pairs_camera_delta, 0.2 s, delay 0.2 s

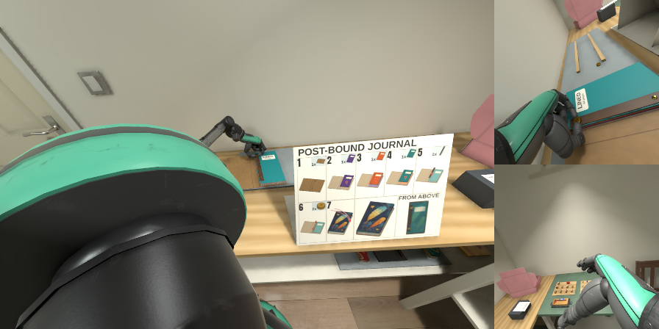R 508 116 -254, 39 -5 92, 92 -8 -39, 96, tips 15 -12 123, 21 106 124, 4 106 125, -13 107 122, -28 104 102. L 49 -37 809, 19 81 56, -94 31 -12, 3, tips 18 -34 106, 18 -59 108, 6 -45 63, -10 -43 56, -22 -42 51. Base. Head 58 38. Camera 532, -8 -75 -65

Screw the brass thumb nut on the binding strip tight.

R: position x=-1 y=+1 z=-1 | L: position x=-1 y=-1 z=-1 rotation rx=-1.6 ry=-12.2 rz=-9.9 grip=+6 thumb thumb_x=+0 thumb_y=+4 thumb_z=+0 index index_x=-1 index_y=-5 index_z=+0 middle middle_x=+0 middle_y=+0 middle_z=+1 ring ring_x=+0 ring_y=+1 ring_z=+1 little little_x=+1 little_y=+1 little_z=+1 | base forward=+0 left=+0 turn_left=+0.0 | head pan=-0.1 tilt=-0.1
